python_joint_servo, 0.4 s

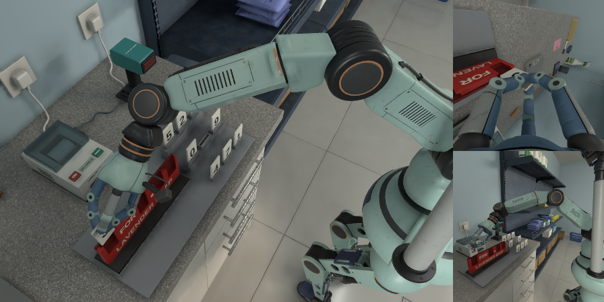R joints -47 42 63 47 48 -52, 389 640 180, -14 75 -65, 38 64 66, 0, tips 0 -7 146, 5 2 145, -10 6 147. Torso joints 269. Base. Camera 37 693 831, 38 -43 -82, -73 -68 2
arm.servo_j([-0.814, 0.730, 1.099, 0.822, 0.843, -0.907])
arm.gripper.move(0.000)
arm.move_thumb(0.000, -0.007, 0.146)
arm.move_index(0.005, 0.002, 0.145)
arm.move_middle(-0.010, 0.006, 0.147)
torso.move(0.269)
base.move(0.000, 0.000, 0.000)

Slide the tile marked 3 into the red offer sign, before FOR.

arm.servo_j([-0.830, 0.750, 1.053, 0.721, 0.843, -0.812])
arm.gripper.move(0.019)
arm.move_thumb(0.000, 0.012, 0.133)
arm.move_index(-0.019, -0.011, 0.126)
arm.move_middle(0.017, -0.010, 0.126)
